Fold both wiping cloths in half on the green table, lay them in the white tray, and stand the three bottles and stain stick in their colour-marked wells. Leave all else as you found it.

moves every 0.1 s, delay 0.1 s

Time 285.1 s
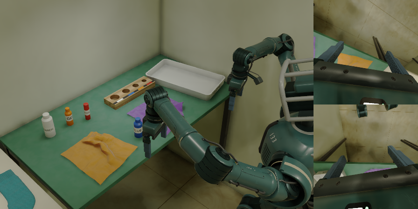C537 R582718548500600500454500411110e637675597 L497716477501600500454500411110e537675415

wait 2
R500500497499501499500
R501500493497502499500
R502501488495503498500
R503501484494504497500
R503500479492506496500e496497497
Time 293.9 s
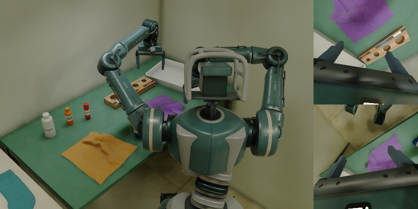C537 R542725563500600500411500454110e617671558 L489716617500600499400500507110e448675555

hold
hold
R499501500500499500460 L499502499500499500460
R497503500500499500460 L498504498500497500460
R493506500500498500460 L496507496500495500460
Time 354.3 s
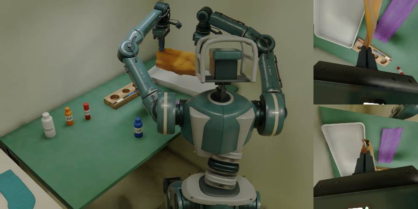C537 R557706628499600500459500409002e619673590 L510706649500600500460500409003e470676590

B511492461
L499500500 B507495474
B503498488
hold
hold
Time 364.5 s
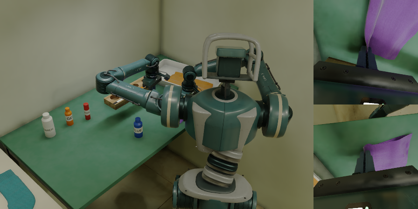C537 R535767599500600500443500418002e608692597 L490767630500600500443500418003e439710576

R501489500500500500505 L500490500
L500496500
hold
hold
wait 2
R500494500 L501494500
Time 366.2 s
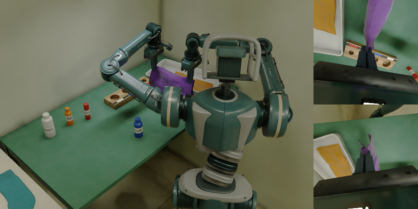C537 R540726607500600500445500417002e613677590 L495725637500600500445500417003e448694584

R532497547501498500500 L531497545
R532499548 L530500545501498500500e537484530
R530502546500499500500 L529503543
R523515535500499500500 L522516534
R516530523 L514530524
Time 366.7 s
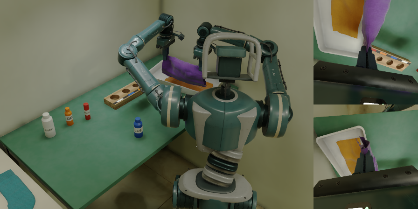C537 R555727630499600500447499415002e621683594 L510726658500600500447500415003e466687600

R509538515e508516508 L508538516
R508538513e506515507 L508539513
R510534517 L511536516
R514530522 L514531521
R516528525 L515528525
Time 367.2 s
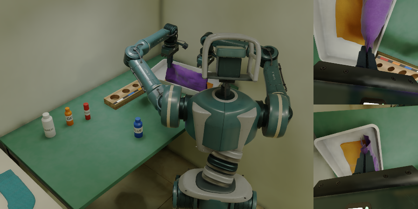C537 R561745639500600500447500415002e624692598 L516745667500600500447500415003e472694607

R517527526 L516527526
R516526525 L516526525
R515525523 L515525523
R513524521 L514524522
R512523520e496512503 L512523520
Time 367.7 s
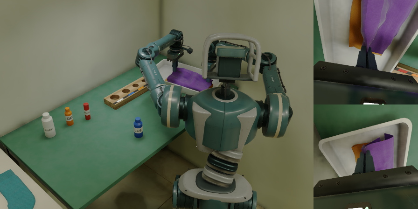C537 R569758651499600500447500415002e625701601 L523758680500600500447500415003e485701615

R510519516 L510519516
R507513511501500499528 L507513511501500500527
R503506505 L504506506
R501502502500500500500
hold
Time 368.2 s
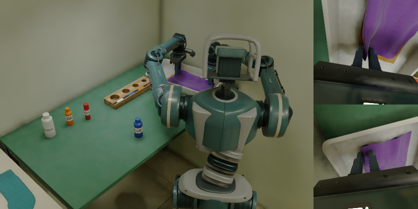C537 R572764656500600500447500415025e623705602 L526764685500600501447500415024e492706618

hold
hold
R500498500 L500498500
R501490502 L501490502
R502482504 L503483504
R502485503 L503486503
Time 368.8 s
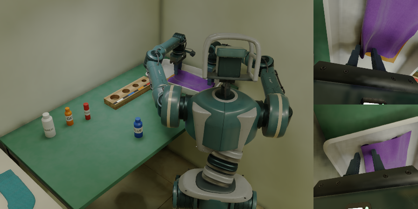C537 R572762657500600500447500415030e623703601 L527762686500600501447501415030e494704618

hold
hold
L500500500
R500499500 L500499500
R500494500 L500494500
R501486500500500500525 L500486500
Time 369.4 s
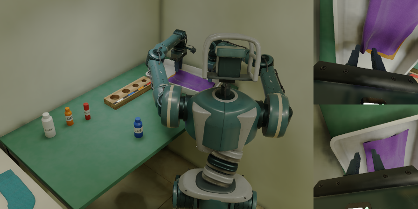C537 R573759658500600500447500415030e623703601 L527759686500600501447501415030e495704618

R503475497 L501474496
R507467494500502500500 L502466491500502500500
R512469490500509500500e516479494 L503468482500508500500e488479492
R516477486500516500500 L505475475499515500500e482480490
R519484483500519500500 L506481469500518500500
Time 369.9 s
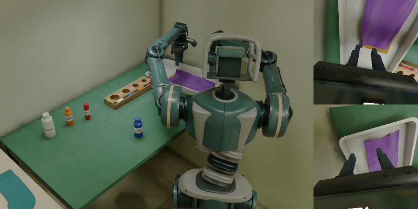C537 R576746655500600500440500420055e629694599 L528745681500600501441501419030e491695615

R522487481500519500500 L508483466500519500500
R523487480500519500500 L508484464500519500500
R523487480499520500500 L508484464499519500500
R523488480499520500500 L508485464499519500500
R523488481500519500500e526486484 L508485464499519500500
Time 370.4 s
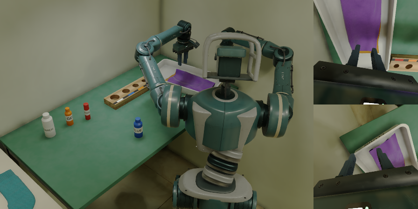C537 R588739645500600500416500446055e644688593 L532737663500600501417501444030e479690609

R523488480500519500500 L508484464499519500500
R523487480499519500500 L508484464499519500500
R523488480499519500500 L508484465500519500500e491490490
R524488480500519500500 L507485464500519500500
R523487480500520500500 L508485464500519500500
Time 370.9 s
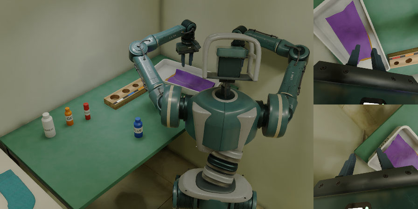C537 R600733634500600501403500477055e657682584 L537728645501600501403501476030e474685604

R523487480499520500500 L508486467499518500500
R523488481499519500500e520491479 L506489475499514500500
R523488480500519500500e520491477 L503492483499509500500
R523487480500519500500e519493477 L501496491
R522489481499518500500e517496479
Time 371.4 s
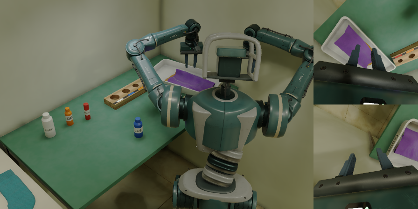C537 R612726624500600501401500512055e668678572 L539722631501600500400501500030e472683602

R517491486499514500500
R511494491500509500500
R505497495500504500500
hold
hold
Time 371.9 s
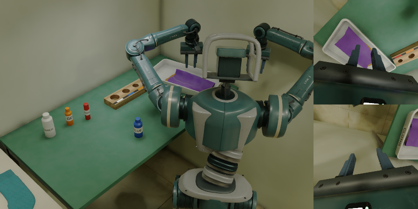C537 R618723619500600500405500530055e673678567 L539722631501600500400501500030e472684602

hold
B499501503
B497502511
L500500500 B493505523
B489507536
B485510548
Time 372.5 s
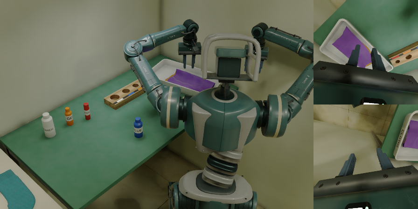C537 R613723619500600500403500526055e667678572 L533723629501600500400501496030e466683594

B482511558
B480513566
B478514573
R500500500 B477515578
B476515580
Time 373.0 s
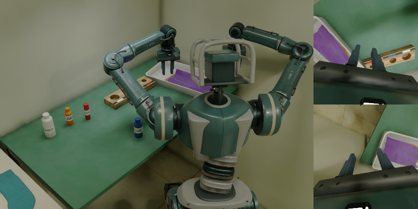C537 R582723619500600500400500503055e645678585 L502723610501600500404501473030e443684559

B475515580
B475515579
B477514576
B479513570
B482512562
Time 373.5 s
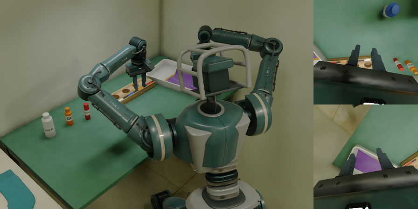C537 R545723608500600500403500475055e616678594 L472723577501600500415501447030e429684513

B484511553
B487508542
B491506530
B495503518
B498502509
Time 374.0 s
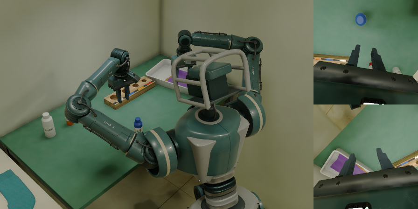C537 R527722598500600500408500460055e600678595 L459722556501600501424501434030e427684489

B499503510
B499507519
B497512533
B496516546
B495520556
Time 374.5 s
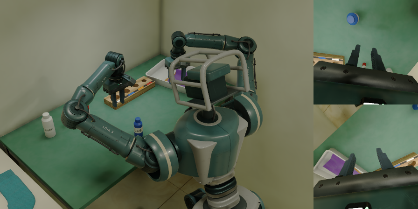C537 R516723594500600500412500453055e588678596 L452723546501600500430501429030e425683475

B494522565
B492525572
B491526577
B491528580
B492527581
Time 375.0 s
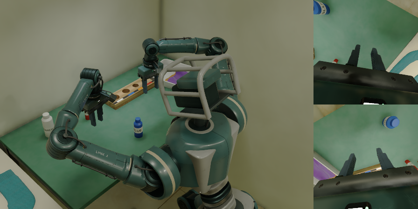C537 R483723572500600500426500433055e551678592 L433723510501600501449501414030e424684433

B492527580
B492526576
B493524571
B494522564
B495519555
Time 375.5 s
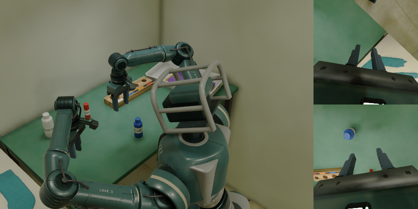C537 R454723540500600500447500415055e515678578 L423723467500600501475501403030e435684391

B495515544
B497511533
B498507520
hold
hold
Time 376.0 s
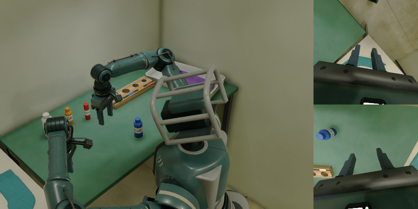C537 R445723522500600500458500409055e502678569 L422723446500600501487501401030e443684375

hold
hold
hold
R498501505500500501500
R494503512501501502500
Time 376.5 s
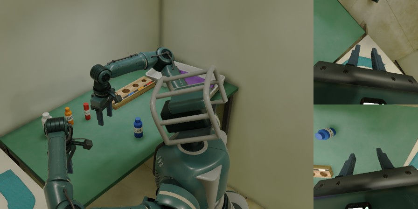C537 R445723523500600500458500409055e503678570 L422723446500600501487501401030e443683376

R489507522502502503500
R484509531503503504500
R480511539503503506500
R478512544504504507500
R477513546504504507500e506509509
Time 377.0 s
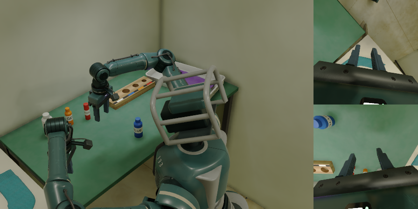C537 R437727537492600504454500411055e505683575 L422723446500600501487501401030e443684376

R477513546504504507500
R477513547505504507500
R477513547505504507500
R476512546504504507500
R477512545504504507500
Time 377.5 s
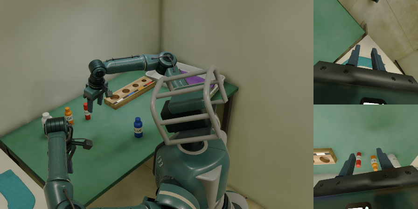C537 R425734561481597513448501415055e506689578 L422723446500600501487501401030e443683376

R479511542504503507500e499506502
R482510536504503506500e498505501
R487506526503502505500
R492504516
R496501508
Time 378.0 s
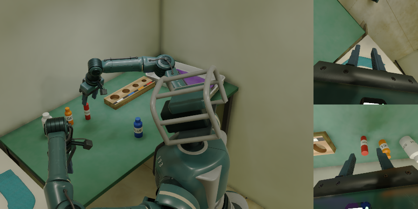C537 R416739579472594519444500417055e505692579 L422723446500600501487501401030e443683376

hold
hold
hold
R498505501
R496512502
R494523505501501501500
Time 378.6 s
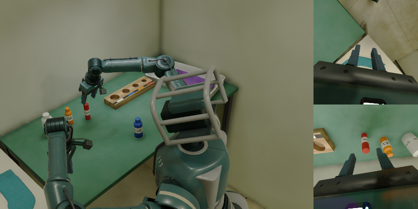C537 R415740581472594519444500417055e504693579 L422722446500600501487501401030e443683376

R492531507
R491535508
R490532507
R492525505e492508498
R495517503e495503498
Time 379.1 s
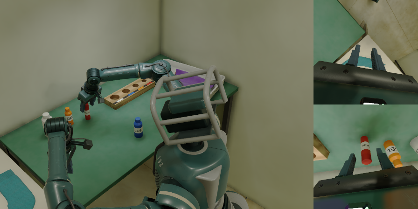C537 R410755584471594520443500418055e501699579 L422723446500600501487501401030e443684376

R498508501e497501499
hold
hold
R500500500500500500465
hold
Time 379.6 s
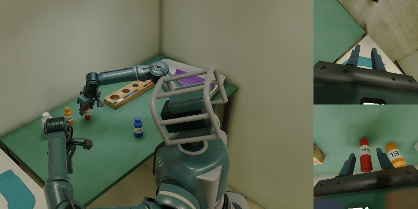C537 R409758585471594520443500418053e500700579 L422723446500600501487501401030e443683376

hold
hold
hold
hold
R500499500
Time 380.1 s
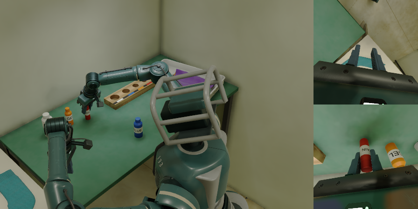C537 R409758585471594520443500418024e500700579 L422723446500600501487501401030e443683376

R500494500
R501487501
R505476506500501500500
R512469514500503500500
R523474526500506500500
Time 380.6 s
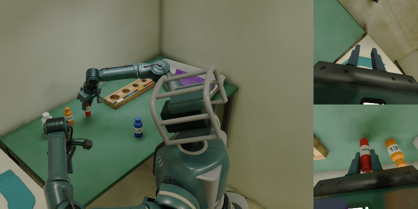C537 R412750587472594521442500419024e502697580 L422723446500600501487501401030e443683376

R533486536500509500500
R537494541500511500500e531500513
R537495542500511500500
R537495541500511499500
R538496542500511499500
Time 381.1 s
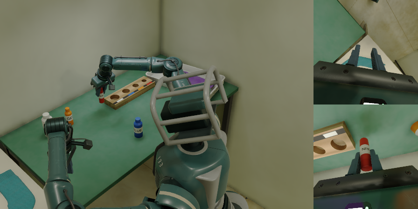C537 R430745608476594525428500431024e517698586 L422723446500600501487501401030e443684376

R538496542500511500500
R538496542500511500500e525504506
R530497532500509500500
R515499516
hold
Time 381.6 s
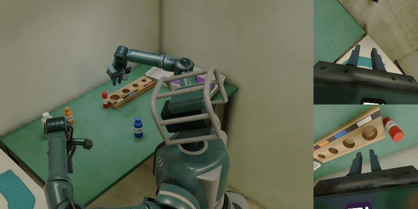C537 R445743625480594528418500443020e528700589 L422722446500600501487501401030e443683376

hold
R497499495500499500535
R494497488500498500500
R487494477500495500500
R482491467500493500500
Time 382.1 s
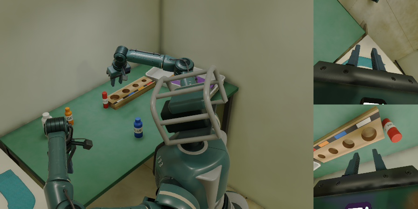C537 R443742620479594528420500440044e527700589 L422723446500600501487501401030e443684376

R480490462500493500500
R480490464500493499500
R485493472499495499500e488491495
R490496482499496500500e493492496
R496498492
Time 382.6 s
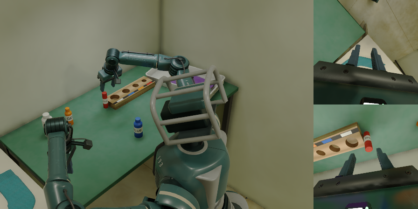C537 R434738604477594525427500432055e521696587 L422723446500600501487501401030e443684376

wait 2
R500500500
R500501500
R498505502
R497512504
R494522506
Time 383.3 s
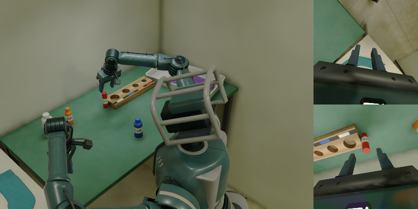C537 R433739604476594525427500431055e521696587 L422722446500600501487501401030e443684376

R492530508
R492534510
R492533510501500500500
R494526507
R496517504
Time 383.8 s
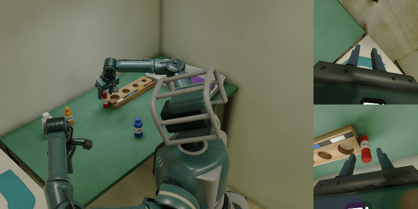C537 R430755608477594525427500431055e517702587 L422722446500600501487501401030e443684376

R498508502
hold
hold
R500499500500500500465
hold
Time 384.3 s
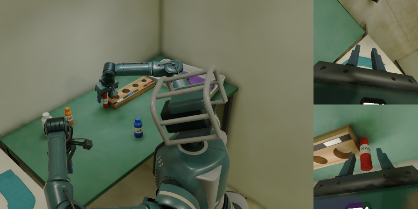C537 R429758609477594525427500431055e516702587 L422723446500600501487501401030e443684376

hold
hold
hold
hold
R500499500
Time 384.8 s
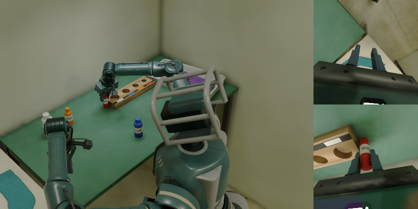C537 R429758609477594525427500431024e516702587 L422723446500600501487501401030e443684376

R500495500
R500487500e500492498
R501474501
R504465504500501500500
R514466514500504500500
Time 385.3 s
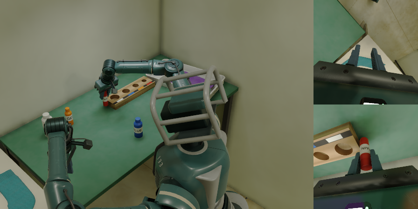C537 R429750610476594525427500432024e517699586 L422723446500600501487501401030e443684376

R525473526500507500500
R533484535500509500500
R536493539500510500500
R538498540500511500500e522504505
R538499540500511500500
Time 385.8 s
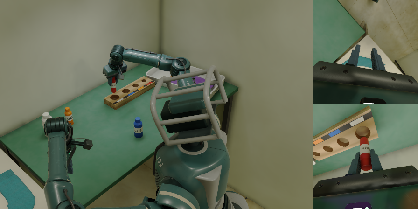C537 R443740625480594528418500442024e527700589 L422723446500600501487501401030e443684376

R538498540500510500500
R538499540500510499500
R538498540500510499500
R538498539500511500500
R538498539500511500500
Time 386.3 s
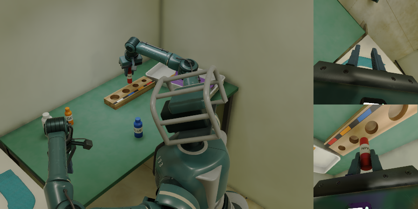C537 R463739646486594531409500458024e534703590 L422723446500600501487501401030e443684376

R536500537501510500500e503499501
R528507529501508500500
R520514521501505500500
R511518512500503499500
R504515505
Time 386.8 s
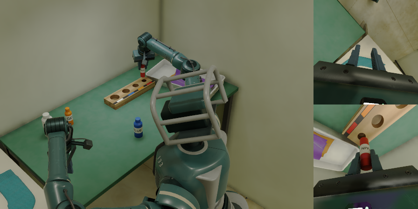C537 R478743661490594533404500471024e535705591 L422723446500600501487501401030e443683376

R500508500
hold
hold
hold
R498503500
R497507500
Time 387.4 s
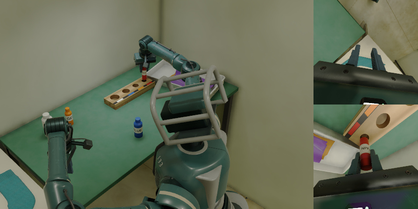C537 R478746662491594533404500472024e535705591 L422723446500600501487501401030e443683376

R498511500
R500513500
R500514500
R500514500
R500512499
